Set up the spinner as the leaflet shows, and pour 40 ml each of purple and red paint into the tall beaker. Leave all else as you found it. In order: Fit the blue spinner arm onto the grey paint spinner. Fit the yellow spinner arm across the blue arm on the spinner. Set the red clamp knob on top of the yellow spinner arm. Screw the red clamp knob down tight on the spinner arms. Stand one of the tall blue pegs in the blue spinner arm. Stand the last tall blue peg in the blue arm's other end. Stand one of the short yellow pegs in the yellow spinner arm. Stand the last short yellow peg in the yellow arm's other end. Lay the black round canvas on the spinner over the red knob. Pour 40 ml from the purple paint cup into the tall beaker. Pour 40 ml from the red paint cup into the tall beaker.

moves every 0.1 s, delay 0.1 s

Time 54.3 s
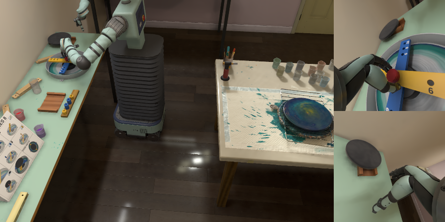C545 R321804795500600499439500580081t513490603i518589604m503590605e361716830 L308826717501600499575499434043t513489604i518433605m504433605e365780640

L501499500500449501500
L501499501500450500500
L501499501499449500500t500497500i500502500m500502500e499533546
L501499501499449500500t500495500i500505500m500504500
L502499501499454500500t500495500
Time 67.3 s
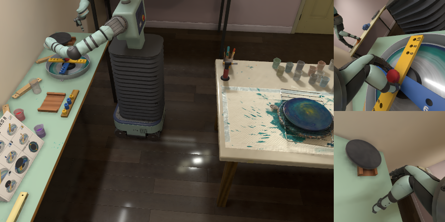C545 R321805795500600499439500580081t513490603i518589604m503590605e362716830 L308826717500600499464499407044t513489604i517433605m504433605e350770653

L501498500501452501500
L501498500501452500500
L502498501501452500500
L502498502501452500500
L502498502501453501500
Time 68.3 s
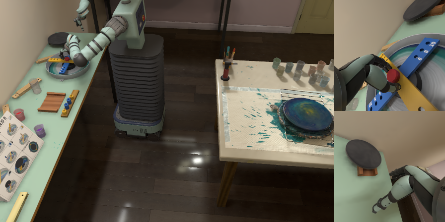C545 R321804795500600499439500580081t513490603i518589604m503590605e361716830 L308826717500600501599500489044t513489604i517433605m504433605e360777643

L501498501499452500500t500495500i500505500m500505500
L501499500499456500500
L501499500498474500500t500495500i500505500m500505500
L501499501498497500500t500496500i500505500m500504500
L501499500499523500500t500496500
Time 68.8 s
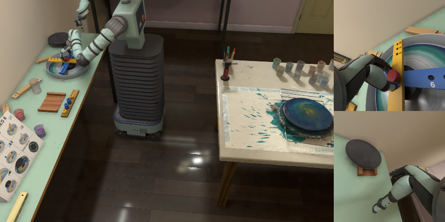C545 R321805795500600499439500579081t513490603i518589604m503590605e361716830 L308826717500600500584500554033t513484604i517438605m504438605e358790661

L502499499500544500500i500502500m500501500
L502499499500553500500t500490498i500507498m500502499
L501498499499555500500t500483496i500512497m500504499
L501498500500555500500t500483495m500505498e505467469
L501499500500555499500t499482495i500514497m500507498
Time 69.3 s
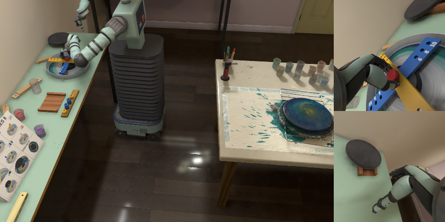C545 R321804795500600499439500580081t513490603i518589604m503590605e362716830 L308826717500600499596500472029t514481604i518439605m504440605e360779644

L501498499500554499500
L501498499500552499500
L500498499500552500500
L499498499501553500500
L500498500501554499500t500484496i499513497
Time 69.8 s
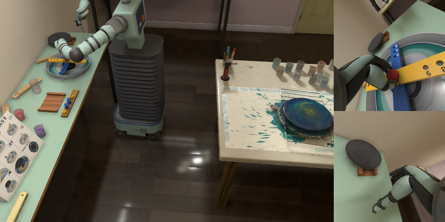C545 R321805795500600499439500580081t513490603i518589604m503590605e361716830 L308826717500600498527498404028t514480604i518440605m503440605e358765639

L500498500501555499500t499485497
L500498500500555499500t499486497i499512497
L501498501500555500500t500489498i499509498m500505499
L501498501500555500500t500496499i500504499m500502499
L501498501499552500500t500500499i500499500m500499500
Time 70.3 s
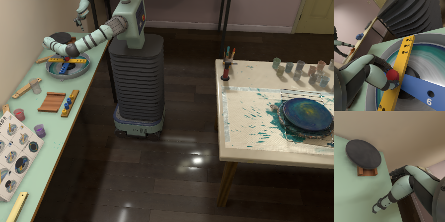C545 R321805795500600499439500580081t513490603i518589604m503590605e361716830 L308826717500600500432500427029t513481604i518440605m503440605e347768656

L501497501499534500500t500501500i500499500
L501497501500513500500t500501500i500498500m500498500
L502498500500503500500t499502500i500498500m500497500
Lt499505500i500495500m500495500
Lt499506500m500495500
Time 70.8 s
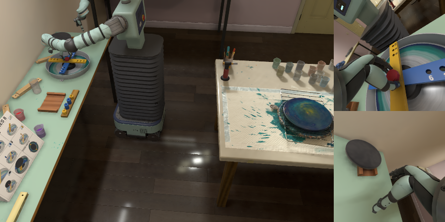C545 R321804795500600499439500579081t513490603i518589604m503590605e361716830 L308826717500600500408500460035t514484604i518437605m503437605e342767669

Lt499504500
hold
L501498500500497500500
L501498500500489500500
L502498500500477500500
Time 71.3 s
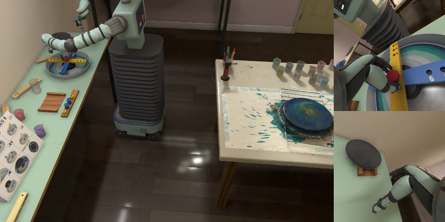C545 R321805795500600499439500580081t513490603i518589604m503590605e361716830 L308826717500600500410500456043t513489604i518433605m503433605e342767669

L502499499500462500500
L501499499500452500500
L501498499501448500500
L501498500501447501500e521497461
L501498500501448501500
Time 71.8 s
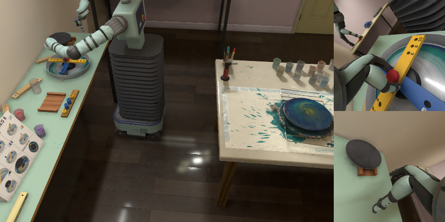C545 R321804795500600499439500580081t513490603i518589604m503590605e362716830 L308826717500600499469499405043t513489604i518433605m503433605e350769651

L501499500501448501500
L501499501500449500500
L502498501501451500500
L502498502501451501500
L501499501501450501500
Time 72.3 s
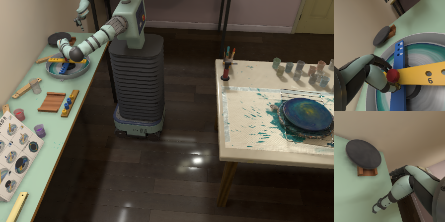C545 R321805795500600499439500580081t513490603i518589604m503590605e361716830 L308826717501600499560498420043t513489604i518433605m503433605e358764638

L500498501501448501500
L500498501500447501500
L500498500500447501500
L501498500499447500500t500495500i500504500m500503500
L501498501499447500500t500494500i500505500m500505500
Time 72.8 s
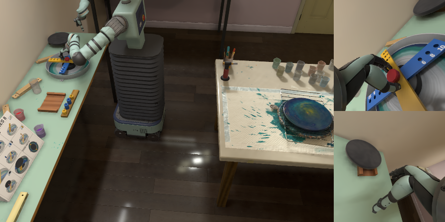C545 R321805795500600499439500580081t513490603i518589604m503590605e361716830 L308826717500600501600499507043t513489604i518433605m503433605e358777646

L501499501499455501500i500505500
L501499501498477501500t500496500i500505500m500504500
L501498500498502500500t500499500i500501500m500499500
L501499499499526499500t500495499i499504499m500501500
L501499499500543499500t500490498i499506498m500502499e504478465
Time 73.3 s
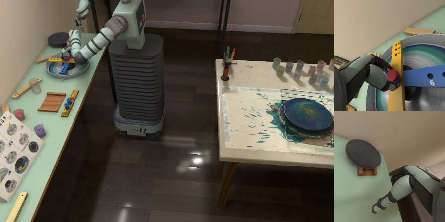C545 R321805795500600499439500580081t513490603i518589604m503590605e361716830 L308826718500600500589500545033t513484605i518438606m503438605e355785659

L501498499500550500500t500488497i500508498
L501498499500551500500t500487497i500508498m500503499
L501498500500551500500t500486497i500510498m500503499
L501498500500551500500t500485496i499511497m500503499
L501498500500551500500i500512497
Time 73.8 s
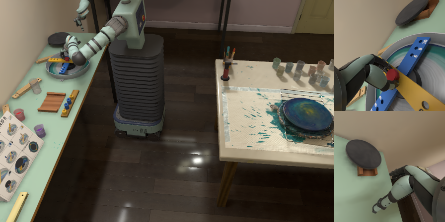C545 R321804795500600499439500580081t513490603i518589604m503590605e362716830 L308827717500600499590499456029t513480604i518439605m503440604e359773641

L501498500500551500500t501484496i500514497m501505499
L500498500500550500500
L500498500500550500500
L500498500501550499500
L501498501501551499500
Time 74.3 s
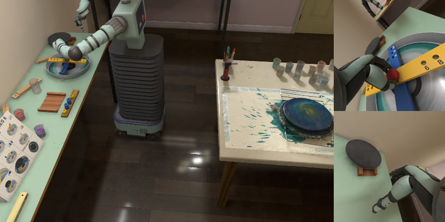C545 R321805795500600499439500580081t513490603i518589604m503590605e361716830 L308827717499600499516499401028t513480604i518439605m504440604e356763640

L501498501500551500500
L502498501500550500500
L502498501499550500500
L502498500499550500500t501489497i499509498m500503499
L502498500499550500500t501497500i500502500m500501500
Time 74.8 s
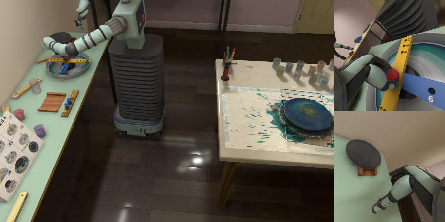C545 R321805795500600500439500580081t513490603i518589604m503590605e361716830 L308827717500600501428500430028t513481604i518440605m504440604e346767658

L502498500499544501500t501500500i500499500m500499500
L502498500499525501500t500501500i500498500m500498500
Lt500501500i500497500m500497500
L502498499499501500500t499501500i500497500m500497500
Lt499505500i500496500m500495500
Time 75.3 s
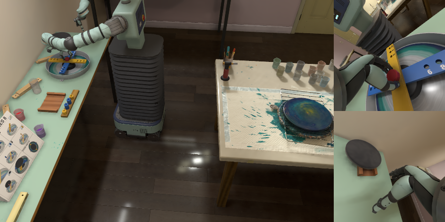C545 R321805795500600499439500579081t513490603i518589604m503590605e361716830 L308826717500600501403500474034t513484604i518437605m503438604e341766672

Lt499506500
Lt500505500i500497500m500497501
L501498500500498500500t500502500
L501498500500491500500
L501499500500480501500
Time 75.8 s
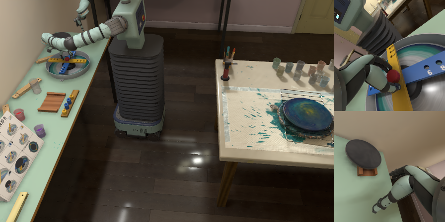C545 R321805795500600499439500580081t513490603i518589604m503590605e362716830 L308826717500600500404500471043t513489604i518433605m503433605e341766673

L502499499500466501500e508501472
L502498499500456500500
L501498499501452500500
L501499500501451500500
L501499500501451500500
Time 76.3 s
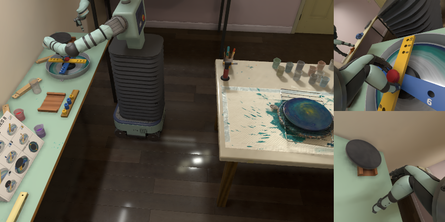C545 R321805795500600499439500580081t513490603i518589604m503590605e362716830 L308826717500600499448499415043t513489604i518433605m503433605e347767656

L501498500501452500500e518493468
L501498500501452501500
L501499500500451501500
L502498501501452500500
L503498502501454500500
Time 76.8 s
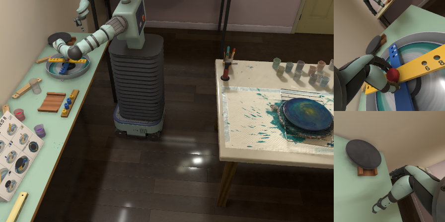C545 R321804795500600499439500580081t513490603i518589604m503590605e361716830 L308827717500600498537498407043t513489604i518433605m503433605e356762640

L502498502501453500500
L500498501501452501500
L500498501500451501500
L500498501500450501500
L501499500500450501500
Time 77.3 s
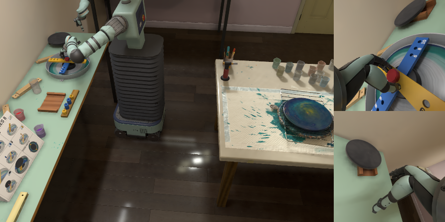C545 R321804795500600499439500580081t513490603i518589604m503590605e361716830 L308826717501600500596499471043t513489604i518433605m503433605e358768641

L501499500499451501500t500496500i500503500m500504500
L501499501499451500500t500494500i500505500m500505500
L501498501499457500500m500505500
L501498501498477500500t500495500i500505500m500505500
L501499500498500500500t500501500i500502500m500501500
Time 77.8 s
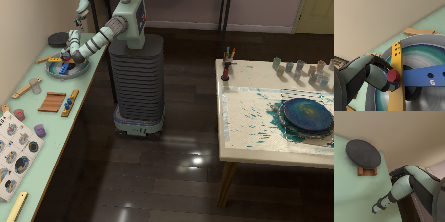C545 R321805795500600499439500580081t513490603i518589604m503590605e361716830 L308826717500600501585500552034t512484604i518437605m503438605e353781657

L501499499499525500500t501496499i499503499m500501499e503489480
L502499499499545500500t501488498i499506499m500503499
L501499499500554500500t502480495i499512497m500507498
L501498500500556499500t501482496
L502498500500556499500i500513497
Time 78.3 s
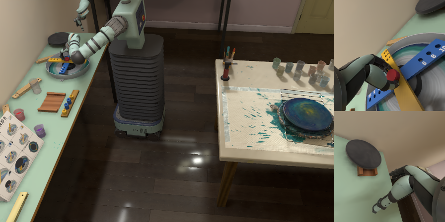C545 R321804795500600499439500579081t513490603i518589604m503590605e361716830 L308827717500600500599500490028t514481604i517440605m503441605e356775647

L502499500500555500500t500483496
L502498500500552500500m501506498
L501498500500549499500
L500498499500547500500
L500498499501547500500t501485496i500513497
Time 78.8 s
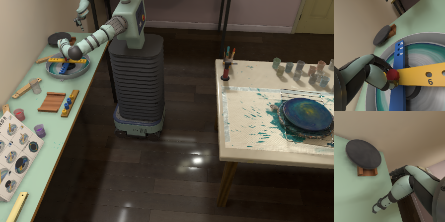C545 R321805795500600499439500580081t513490603i518589604m503590605e361716830 L308827717500600498546498411028t513480604i518439605m503440605e357761638

L501498500501549499500
L501498500500553499500t500486496i499512497
L501498501500555500500
L502498501500554500500t501487497
L502498500499554500500t501486496
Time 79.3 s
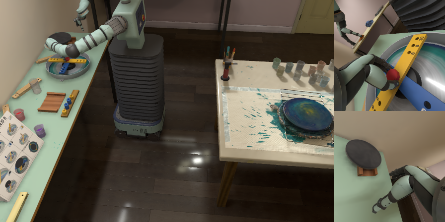C545 R321805795500600499439500580081t513490603i518589604m503590605e361716830 L308827717500600500453500412028t513480604i518439605m503440605e349765651

L502498500499555500500t501484496i500512497
L502498500499554500500t501492498i500506499m500503499
L502498500499554501500t500499500i500499500m500499500e487493547
L502498499499542501500t500501500
L502498499498520500500t499501500i500498500m500498500
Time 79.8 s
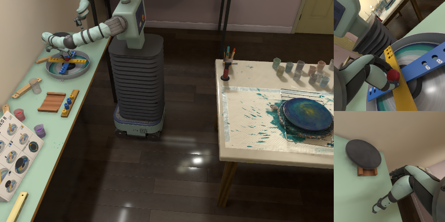C545 R321805795500600499439500580081t513490603i518589604m503590605e361716830 L308827718500600501400500493030t513482604i518439605m503440605e340764675

Lt499501500i500498500m500497500
Lt499502500i500497500m500497500
L501498500500500501500t499505500i500496500m500495500
Lt500506500
Lt500504500
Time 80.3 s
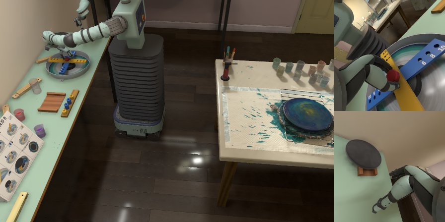C545 R321805795500600499439500580081t513490603i518589604m503590605e361716830 L308826717500600500400500503039t512486604i518435605m503435605e339763679

Lt500501500i500499500
L501499500500496500500i500499500
L501498499500489500500
L502498499500476500500
L502499499500462500500
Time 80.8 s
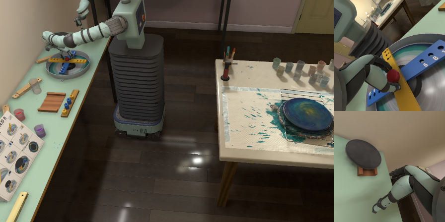C545 R321805795500600499439500580081t513490603i518589604m503590605e361716830 L308826717500600500400500491043t512488604i518433605m503433605e340763678

L502499499500454500500
L501498499501451500500
L501498500501451501500
L501499500501451501500e518499459
L501499500501451500500
